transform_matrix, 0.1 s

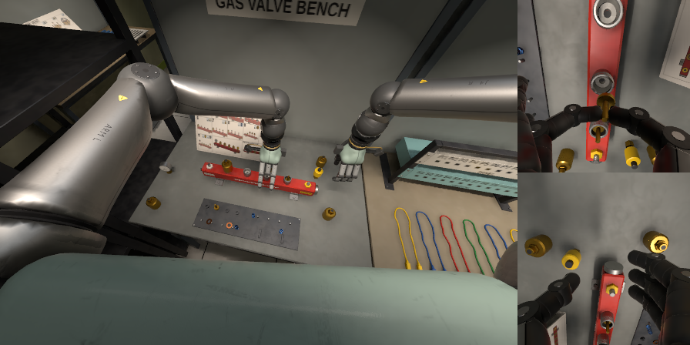R 517 -291 178, -1 1 -100, -100 -2 1, 55, tips 0 -37 144, 23 35 146, 0 36 147, -23 36 147. L 536 -25 143, 1 -1 -100, 98 -17 1, 4, tips 0 13 128, 23 -87 141, 0 -9 130, -23 -89 140. Base. Head 2 57. Camera 126 2 746, 54 2 -84, 4 -100 0
right matrix: 0.017 -1.000 -0.007 0.517 -1.000 -0.017 0.009 -0.291 -0.009 0.006 -1.000 0.178; gripper: 0.055; thumb: 0.000 -0.037 0.144; index: 0.023 0.035 0.146; middle: 0.000 0.036 0.147; ring: -0.023 0.036 0.147
left matrix: 0.173 0.985 0.007 0.536 0.985 -0.173 -0.008 -0.025 -0.007 0.008 -1.000 0.143; gripper: 0.004; thumb: 0.000 0.013 0.128; index: 0.023 -0.087 0.141; middle: 0.000 -0.009 0.130; ring: -0.023 -0.089 0.140
base: 0.000 0.000 0.000
head: 0.044 0.995

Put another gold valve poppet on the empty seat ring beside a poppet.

right matrix: 0.016 -1.000 -0.007 0.517 -1.000 -0.017 0.009 -0.292 -0.009 0.007 -1.000 0.178; thumb: 0.000 -0.038 0.144; middle: 0.000 0.037 0.147
left matrix: 0.173 0.985 0.008 0.534 0.985 -0.173 -0.009 -0.023 -0.007 0.009 -1.000 0.140; gripper: 0.000; thumb: 0.000 0.011 0.127; middle: 0.000 -0.005 0.129; ring: -0.023 -0.093 0.136
